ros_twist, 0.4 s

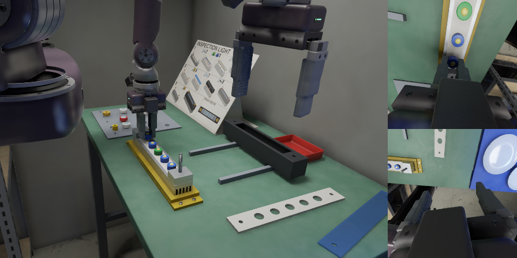R 369 -333 288, 0 1 -100, 28 -96 -1, 94. L 331 92 60, 0 0 -100, -100 -1 0, 20. Base. Camera 81 -643 405, 44 81 -39, 89 -46 5

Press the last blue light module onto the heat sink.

right_twist: {linear: {x: 0.000, y: 0.000, z: 0.000}, angular: {x: 0.00, y: 0.00, z: 0.00}}
right_gripper: {position: 0.094}
left_twist: {linear: {x: -0.001, y: 0.001, z: -0.011}, angular: {x: 0.00, y: 0.00, z: 0.00}}
left_gripper: {position: 0.000}
cmd_vel: {linear: {x: 0.000, y: 0.000}, angular: {z: 0.000}}
